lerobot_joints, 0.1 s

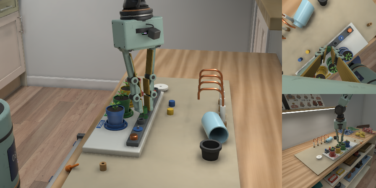R joints 15 18 132 -15 26 69, 541 -179 945, 5 -13 -99, -95 -32 0, 19. Torso joints 31. Base. Camera 347 -1257 1412, 16 91 -37, 98 -17 -1
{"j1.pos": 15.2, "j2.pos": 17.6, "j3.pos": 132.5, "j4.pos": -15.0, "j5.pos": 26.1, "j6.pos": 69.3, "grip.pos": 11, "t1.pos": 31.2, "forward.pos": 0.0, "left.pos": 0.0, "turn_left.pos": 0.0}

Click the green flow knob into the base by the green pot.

{"j1.pos": 15.2, "j2.pos": 18.8, "j3.pos": 133.1, "j4.pos": -16.1, "j5.pos": 24.2, "j6.pos": 70.5, "grip.pos": 6, "t1.pos": 31.2, "forward.pos": -0.1, "left.pos": -0.1, "turn_left.pos": 0.0}
